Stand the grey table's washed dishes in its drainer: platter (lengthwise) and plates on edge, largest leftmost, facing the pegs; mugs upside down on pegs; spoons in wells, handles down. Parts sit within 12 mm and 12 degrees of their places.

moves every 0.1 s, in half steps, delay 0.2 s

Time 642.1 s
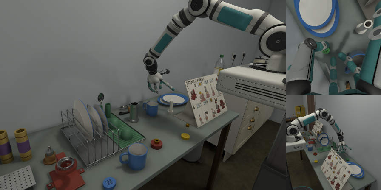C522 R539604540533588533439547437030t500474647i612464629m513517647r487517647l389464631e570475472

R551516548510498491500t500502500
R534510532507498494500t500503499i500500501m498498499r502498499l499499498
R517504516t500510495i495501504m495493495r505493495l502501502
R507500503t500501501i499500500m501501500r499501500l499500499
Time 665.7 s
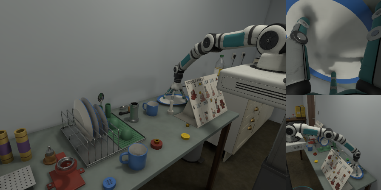C522 R577635578499600501407500464158t500409647i612464630m555572646r447573646l387463629e603514498

R508510491499538502500
R509510489500538500500m497501500
R509510489500538500500t500503501
R508510491499540502500
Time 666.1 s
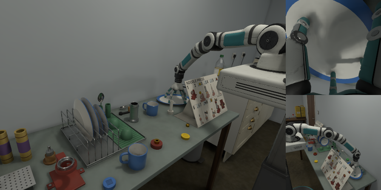C522 R579635577500600501401500489158t500409647i612464630m553573647r447572646l387463629e603511498

R508510491499540502500
R509510489500538500500
R509510489499538502500
R507510488499538502500
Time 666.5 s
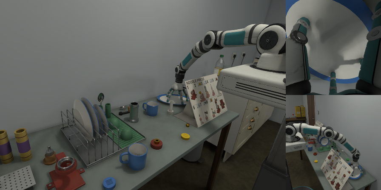C522 R580635576500600501401500517158t500410647i612464630m552574647r446573646l387463629e604510498

R507510490499538502500m499499500
R507510490499536502500t500503501r501500501
R507510490499532502500
R506510492499524502500m500499500
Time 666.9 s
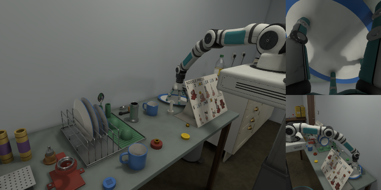C522 R581635575500600501409500541158t500409647i612464630m552573647r446573646l387463629e604508498

R506510492499516502500m501500500
hold
Rm502500500
hold
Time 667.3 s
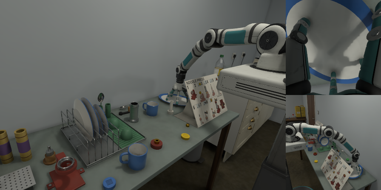C522 R582635575501600501414500551158t500410647i612464630m552573647r447574647l387463629e604508498

Rt500502500r500498500
R501506492t500504500m499498500r502496500
R501498492t500506500m497495500r504494500
R501486494t500509500m495492500r505492500
R502468496502498501500t500510500m494491499r506492499
R499454493503492497500t500510500m494491500r506492500
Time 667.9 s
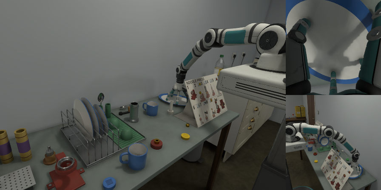C522 R582635574500600500414500552154t500415647i612464630m550569647r450569647l387463629e604506499

R495452487503484493500t500507500m494492500r506492500
R489460480503476488500t500506500m494492500r506491500
R484470476504466482500t500505500m493491500r507491500
R482478472504460480500t500506500m493491500r507491500
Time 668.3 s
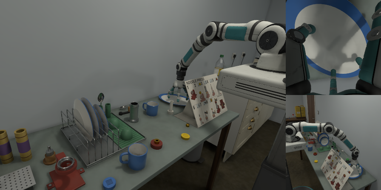C522 R581626573503600503410502544130t500426647i612464630m543559647r457559647l387463629e602495497

R481482470507456479500t500507500m493491500r507491500
R481482470507454479500t500508500m493491500r507490500
R481482470505454478500t500508500m493491500r507490500
R481484470505454478500t500508500m493490500r507490500
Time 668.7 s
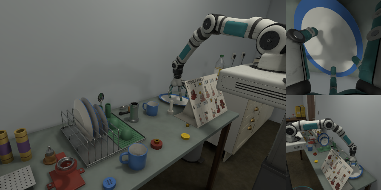C522 R577622567516598510402515516107t500434647i612464630m535548647r465548647l387463629e595487493

R481484470505454478500t500508500m493490500r507490500
R481484468505454478500t500509500m493490500r507490500
R481484470504454480500t500510500m493490500r507490500
R482484470504454480500t500510500m493490500r507491500
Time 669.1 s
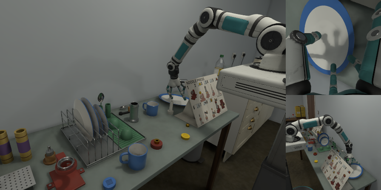C522 R573618561527594521406531482082t500444647i612464630m527537647r474536647l387463629e588481488

R482484470503454477500t500511500m493490500r507491500
R482484470503452479500t500511500m493490500r507490500
R482484470504452480500t500511500m493490500r507490500
R483484473504456482500t500511500m496495500r503495500
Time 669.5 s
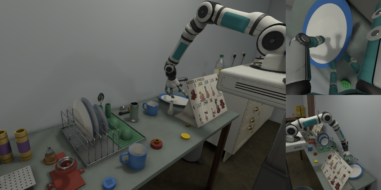C522 R569615555531589534424545453055t500457647i612464630m518525647r482526647l387463629e582476483

R486486477503462484500t500511500m496495499r503495499
R489490480502470486500t500511500
R493492486502478490500t500511500
R498496490501486494500t500507497i499500501m495493497r505493497l502501501
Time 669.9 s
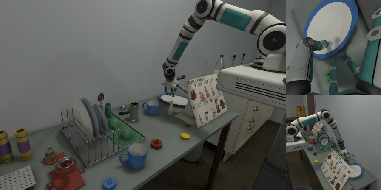C522 R565612550530584546449555434033t500471647i612464630m513518647r487518647l387463629e579472479

Rt500501500i500500499m500499500r501500500l500501500
R503498499t500501500r500500501l499500499
Rt500508497i498500501m497496498r503497498l501500501
Rt500500501i501499499m501502501r499501501l499499500
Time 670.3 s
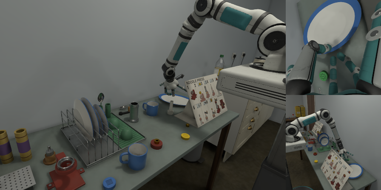C522 R564611549529582549457557430022t500478646i612464630m510514646r490514646l388464630e578471478

R502508501t500500501i501500500m501502501
R505532504500498500500t500497502
R508560506500494500500
R509580508
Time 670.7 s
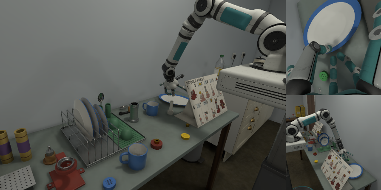C522 R564613549529582549457557430022t500480646i613463629m511515646r489515646l387463629e578474479

R508584508502496501500
R508568508
R509542510
R510518513
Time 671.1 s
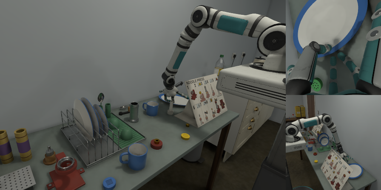C522 R565630551528582550460557429024t500480647i613464630m512516647r488516647l388464630e576489483

R511506514i500499499
R510500511
R508498508
hold
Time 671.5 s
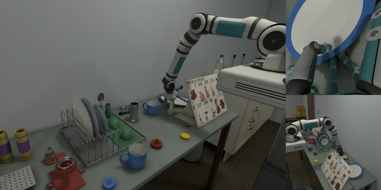C522 R567634554528582550460557429024t500480647i612464630m512516647r488516647l388464630e578492484

Ri501500500
hold
Rr500500499
hold
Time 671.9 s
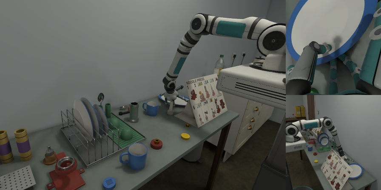C522 R568634554528582550460557429024t500480647i614463628m512516647r488516647l388464630e578492485

hold
R501498498r500499500
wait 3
Rt500503500m498497500r502498500
Rt500505500m497495500r503496500
Rt500505500r503496500
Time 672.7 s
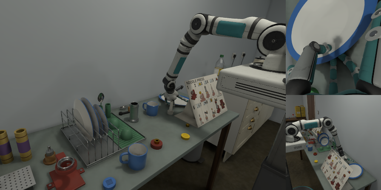C522 R567634554528582550460557429024t500481647i613463629m512516647r488516647l388464630e578492485

Rt500505500m500499499r500500499
Rt500505500r499501499
Rt500505500
Rt500505500
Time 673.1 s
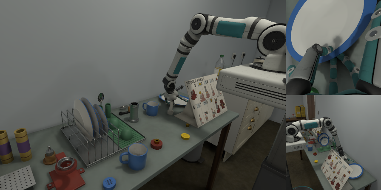C522 R567634554528582550460557429016t500487647i613463629m510514647r490515647l388464630e578492485

Rt500505500
Rt500505500
Rt500502499m499498499r501498499
Rt500507494i498501502m495493496r505493496l501500501
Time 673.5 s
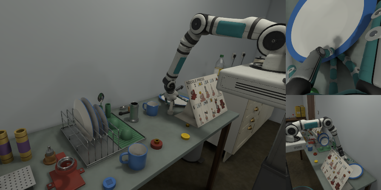C522 R567634554528582550460557429014t500493647i613463629m511515647r489516647l388464630e578492485

Rt500515488i495502504m490486491r509487491l503501503
Rt500520483i493502506m487482486r513482487l506502505
Rt500518487i494502505m489483488r510484489l508503506
R500494500t500516488i494502505l507502505
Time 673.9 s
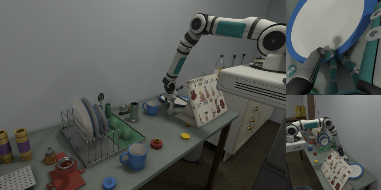C522 R567634554528582551460558429005t500498642i608465633m507512645r492513644l391464633e578492485

R500486500t500515489i494502505l506502505
R502474501i494502504m491483488r508484489l506502504
R504458500i494502504l506502504
R504442502
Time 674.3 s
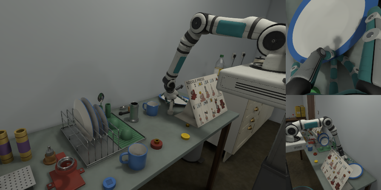C522 R567631555528582551460558429004t500498642i602467638m507512645r493512644l399467639e578490484

R505430502i494502503m492484488l505502503
R505424502
R505420504498500499500i495502503r507486490l504502502
R503420503i495502503m493485490r507486491l503501501
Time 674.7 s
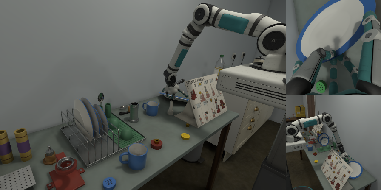C522 R568617555527582551460558429003t500497643i595469642m507510644r493511644l405469643e580477482

R503420503
R502422501t500517486i497501501r506487491l503501501
R500424496500502500500
R489426486499504502500
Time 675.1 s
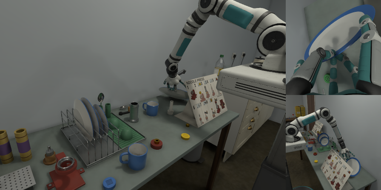C522 R568601556527582550460557428003t500496644i590471645m507510644r493510643l409471644e584464478

R472432470497508503500t500520485m494486491r505487492
R455440454497510503500
R438450436496512505500
R425456426495514507500
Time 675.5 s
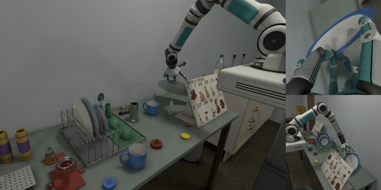C522 R562586550528584547455555429003t500495644i590471645m507509644r493510643l410471645e584454471

R418458423493514506500i499500500m495486491r504487492
R414458423493512506500
R413458425493510506500
R415458426491510505500
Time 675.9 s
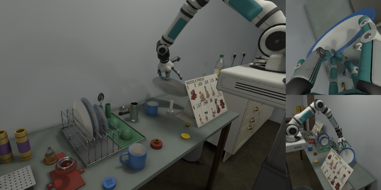C522 R545578533528587540446549431003t500495644i589471645m507509644r493510643l410471645e579449461

R415458426490508507500t500520484m496485491r503486492
R415456426492508508500
R415454426492506508500
R415452426490506509500
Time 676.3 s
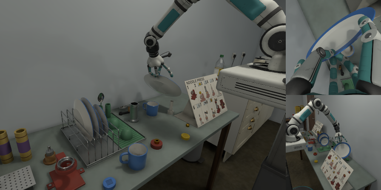C522 R525569517526591533440542432003t500495644i588471645m507509644r493510643l410471645e574447452

R416452426490506509500
R418450427489506510500m497485491r502486492
R418448427489504510500
R421446426488504512500
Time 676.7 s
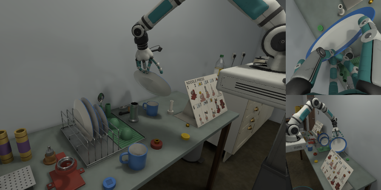C522 R506559500521594525434533432002t500496644i588471645m507509644r493510643l410471645e570446445

R424446425488504512500
R423444427487504514500t500520484m498484491r501486493
R423442427487502514500
R425440426485502515500
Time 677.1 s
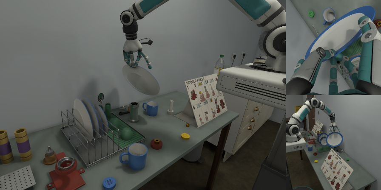C522 R488548484513598516430520432002t500496644i588471645m507509644r493510643l410471645e568446439

R427440427484502517500
R429440428484502517500
R427440427483502519500t500521483m499485491r500486492
R428442425483502519500
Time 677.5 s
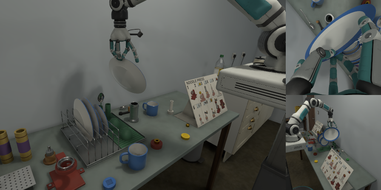C522 R471536468502600504428504431002t500496644i588471645m507509644r493509643l410471645e565448435

R428444425484502521500
R427448422482502521500
R426454420480502520500
R425468417480502520500m500485492r499486493
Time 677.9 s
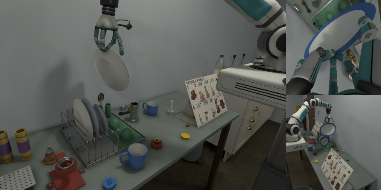C522 R454524451487599492427485433002t500496644i588471645m507509643r493509643l410471645e561451431

R427480413480502520500
R432492416480502520500
R441504424484502517500
R457510440488500512500
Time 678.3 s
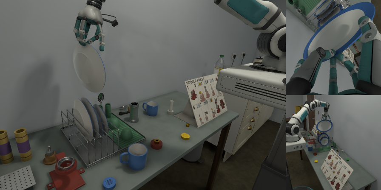C522 R437520432474594478430466437002t500496644i588471645m507509643r493509643l410471645e554459427

R473510458490500507500
R487506475494500504500t500522482
R498502490497500503500
R503496497
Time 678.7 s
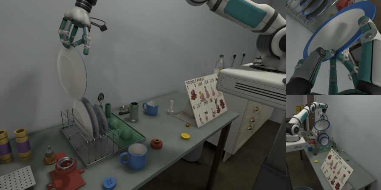C522 R429523422469591472431459440002t500496644i588471645m507509643r493509643l410471645e550466425

hold
hold
Rm501485492r499487494
hold
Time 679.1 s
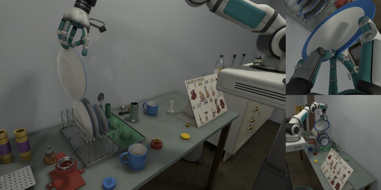C522 R429523421469591472432458440002t500496644i588471645m507509643r493509643l410471645e550466425

R506496501
hold
R506494501
hold
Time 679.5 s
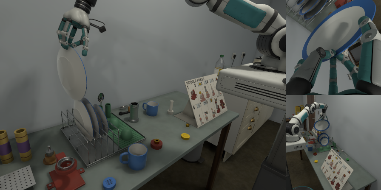C522 R429523421469591472432458440002t500496644i588471645m508509644r492509643l410471645e550466425

hold
R507508499502502501500
R508524497504504502500
R510546498504504502500
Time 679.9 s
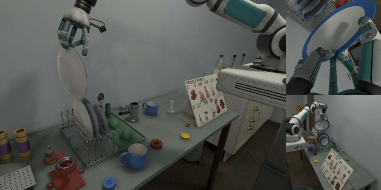C522 R429524421468591472431458441002t500496644i588471645m508509644r492509643l410471645e551465425

R510564498503504503500t500522482m501485493r498486494
R509580500
R508582501501500503500
R507580503
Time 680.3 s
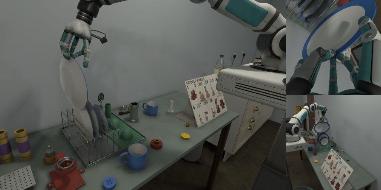C522 R430538421466591475431458441002t500496644i588471645m508509644r492509644l410471645e552463424

R506574501
R506562501501500503500
R508554501
R508550501502500501500
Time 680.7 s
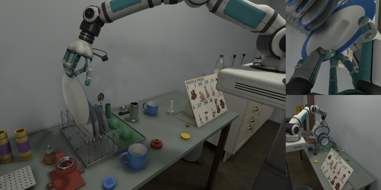C522 R430555421466591476431458441002t500496644i588471645m508509644r492509644l410471645e549468424

R506550501503500499500
R504550500503500497500
R503550499503500497500t500523481m502484492
R501548498503500497500
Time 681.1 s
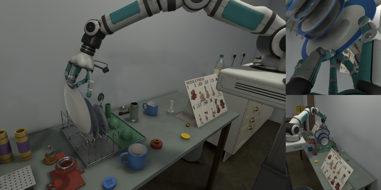C522 R431567422467591477431460440002t500496644i588471645m508509644r492509644l410471645e547473424

R501544498503502497500
R501534498503502497500
R503524497503500499500
R504514500
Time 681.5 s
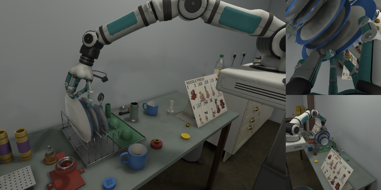C522 R430577421469593480429463440002t500496644i588471645m508509644r492509644l410471645e545480423

R504506500
hold
hold
hold
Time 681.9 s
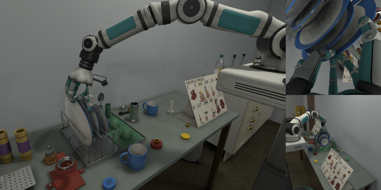C522 R430580421469593480429463439002t500496644i588471645m508509644r492509644l410471645e544482423

Rt500512491m499494497r500494497
R504494500t500499500m500499500r500499500
Rm501500500r499500500
R506492501m501500500r499500500
Rt500501499m501501500r499501500
R505492502t500499499i502499499m501501500r499501500l498499499
Rt500497500i503499499m502502500r498503500l497499499
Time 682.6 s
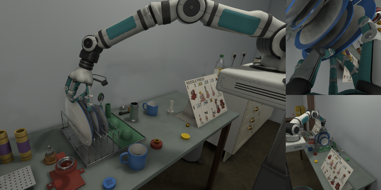C522 R430579421469593480430463439006t500493645i588471645m508510645r492510644l410471645e544481423

R504492500t500497500m502502500
R508482501t500499500r499501500
R509470504
R513454506t500499500i504499498r501499500l496499498
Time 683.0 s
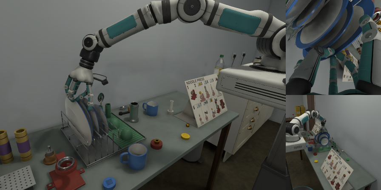C522 R431578421469593480429463439012t500491644i591470644m510512645r490513644l407470644e545480423

R513442506t500494501i512496493m500501501r500500501l489496493
R511430505t500493502i513496492r500501502l487496492
R509432504i513496491m500501502r500501502l488496491
R507446503t500497501i511497492m499500501l490497492
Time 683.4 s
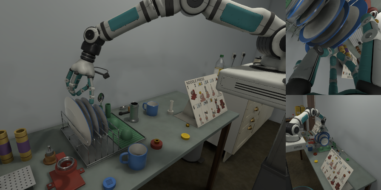C522 R432568423469593480430463439014t500488645i598468640m511513645r490513645l401468640e548472424

R505464502i508497493l496499496
R506482501
Ri503499498l496499497
hold
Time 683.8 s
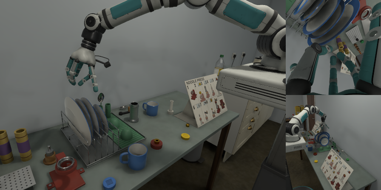C522 R433558423469593480430463439018t500484646i611464631m510514646r490514647l393465634e550467424

R503496499
B500499500
Ri501500499l496498496 B504492500
B509479500
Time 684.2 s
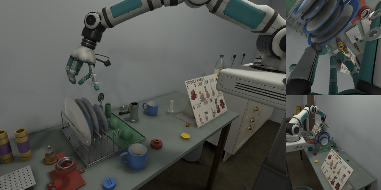C522 R433558423469593480429463439018t500483646i612464630m510513646r490514647l391465633e550467424

B515465501
B520455501
Ri502499498 B523450500
B522450500
